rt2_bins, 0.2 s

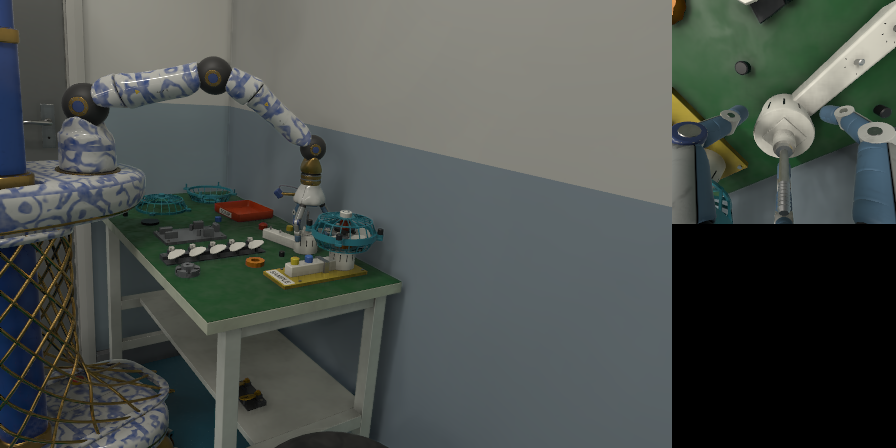R 473 -432 57, 0 0 -100, 99 17 0, 90, tips 0 -53 146, 46 27 146, -46 26 146. Base. Camera -723 -1313 509, 81 53 -27, 57 -82 9

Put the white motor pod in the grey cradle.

0 128 128 125 128 128 128 93 128 128 128 128 128 128 128 128 128 128 128 128
